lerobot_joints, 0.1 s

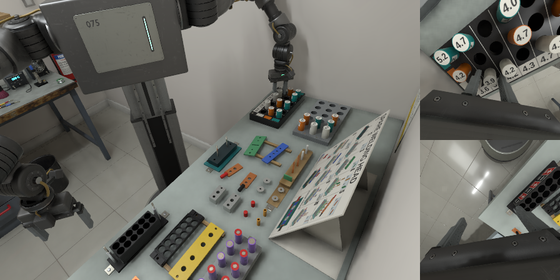R joints 82 39 -101 107 -76 -11 158, 472 -266 142, 0 0 -100, 0 100 0, 110. L joints 86 134 -141 100 -37 -5 -137, -72 635 59, 0 0 -100, -16 -99 0, 38. Torso joints 853. Base. Camera 927 92 713, -76 12 -64, 25 96 -12
{"right_j1.pos": 81.8, "right_j2.pos": 38.5, "right_j3.pos": -101.3, "right_j4.pos": 106.8, "right_j5.pos": -76.0, "right_j6.pos": -10.8, "right_j7.pos": 157.5, "right_grip.pos": 100, "left_j1.pos": 85.8, "left_j2.pos": 133.7, "left_j3.pos": -140.6, "left_j4.pos": 100.5, "left_j5.pos": -36.6, "left_j6.pos": -5.4, "left_j7.pos": -136.7, "left_grip.pos": 35, "t1.pos": 853.4, "forward.pos": 0.0, "left.pos": 0.0, "turn_left.pos": 0.0}

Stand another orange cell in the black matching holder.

{"right_j1.pos": 81.7, "right_j2.pos": 38.6, "right_j3.pos": -101.4, "right_j4.pos": 106.7, "right_j5.pos": -75.9, "right_j6.pos": -10.9, "right_j7.pos": 157.4, "right_grip.pos": 100, "left_j1.pos": 83.8, "left_j2.pos": 134.7, "left_j3.pos": -137.6, "left_j4.pos": 102.3, "left_j5.pos": -38.1, "left_j6.pos": -5.2, "left_j7.pos": -136.3, "left_grip.pos": 35, "t1.pos": 854.1, "forward.pos": 0.0, "left.pos": 0.0, "turn_left.pos": 0.0}
